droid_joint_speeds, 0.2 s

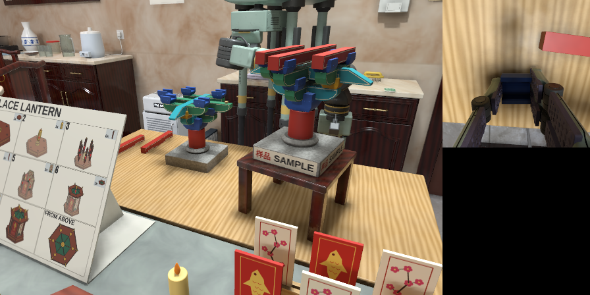R joints -30 97 -99 75 -80 83 76, 472 563 32, 0 0 -100, 45 -89 0, 33. Torso joints 616. Base. Camera 1240 943 421, -62 -68 -39, -74 68 -2

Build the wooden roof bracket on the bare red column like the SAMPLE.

[0.13, 0.22, 0.17, 0.09, 0.16, 0.20, -0.01, 0.80, 0.000, 0.000, 0.000, 0.00]
